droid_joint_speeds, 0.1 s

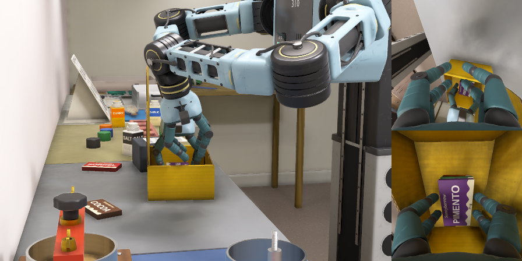R joints 84 35 -112 115 74 -70 96, 369 -95 51, 0 -1 -100, 98 -22 0, 62, tips 19 -40 131, 19 39 131, -19 39 131, -19 -39 131. L joints 60 37 -70 105 88 -93 -126, 384 79 130, -29 -21 -93, 95 -19 -25, 18, tips 19 17 131, 19 -17 131, -19 -17 131, -19 17 131. Torso joints 732. Base. Camera 714 1249 385, -28 -95 -17, -96 28 0

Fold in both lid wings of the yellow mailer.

[0.16, 0.18, 0.09, 0.25, 0.13, -0.06, -0.18, 0.36, 0.000, 0.010, 0.001, 0.000, 0.000, 0.000, 0.000, 0.000, 0.000, 0.000, 0.000, 0.000, 0.00, 0.00, 0.00, 0.01, 0.00, 0.00, 0.00, 0.84, 0.000, 0.000, 0.000, 0.000, 0.000, 0.000, 0.000, 0.000, 0.000, 0.000, 0.000, 0.000, 0.000, 0.000, 0.000, 0.00]
